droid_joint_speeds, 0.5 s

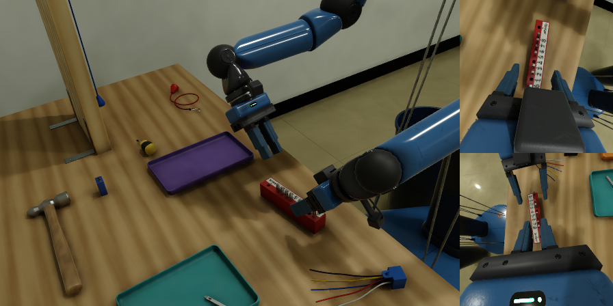R joints 7 23 65 40 -96 79, 556 -128 147, -6 65 -76, 100 9 0, 20. L joints -11 20 55 43 -68 -89, 539 -16 69, 6 -66 -75, -100 -9 0, 68. Torso joints 781. Camera 1012 477 708, -40 -70 -59, -83 55 -8

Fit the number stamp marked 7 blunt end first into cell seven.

[0.05, 0.01, 0.08, 0.00, -0.10, 0.02, 0.79, 0.11, -0.12, 0.41, -0.05, -0.28, 0.12, 0.27, 0.000]
